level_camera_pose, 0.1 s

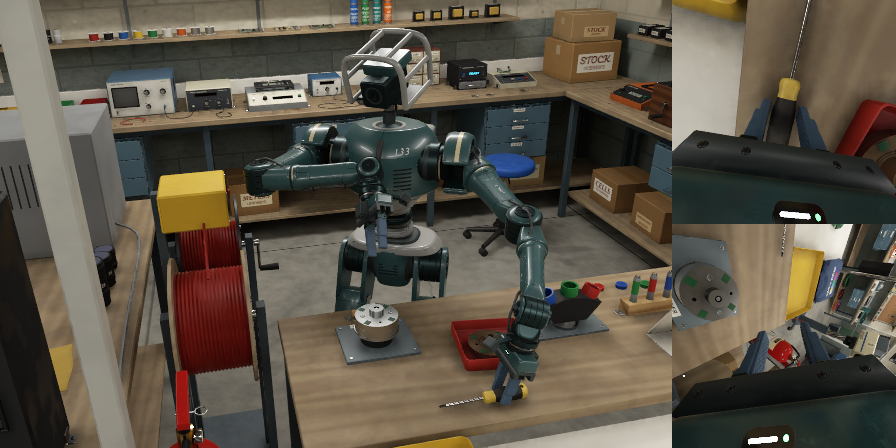R 77 685 1357, 3 67 -74, 43 -68 -59, 45. L 340 941 1129, -25 97 -5, -18 0 98, 37. Base. Camera 962, -1 42 91, 100 3 0
R519671589503567426543432441045 L585735532475597495482500598037 B500500500

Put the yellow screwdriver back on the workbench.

L585736532475597495482500598050
